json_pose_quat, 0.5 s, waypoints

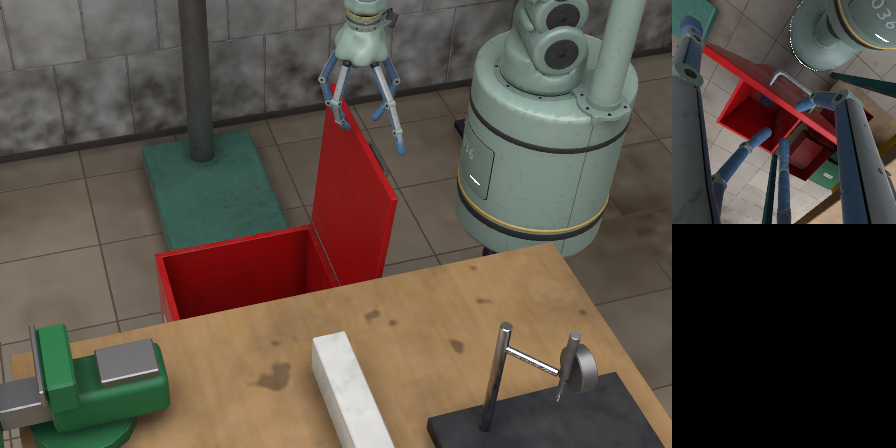R 359 -50 954, 2 0 -100, 31 95 1, 182, tips 0 -139 171, 35 -11 192, 76 105 176, -14 20 191, -23 -8 191. Camera 888 1354 2092, -25 -69 -68, -95 31 3
{"arm": {"position": [0.359, -0.050, 0.954], "rotation": [0.011, 0.156, 0.988, 0.001], "gripper": 0.182, "thumb": [0.000, -0.139, 0.171], "index": [0.035, -0.011, 0.192], "middle": [0.076, 0.105, 0.176], "ring": [-0.014, 0.020, 0.191], "little": [-0.023, -0.008, 0.191]}}

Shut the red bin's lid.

{"arm": {"position": [0.290, -0.051, 0.952], "rotation": [0.000, 0.156, 0.988, -0.003], "index": [0.035, -0.012, 0.192]}}
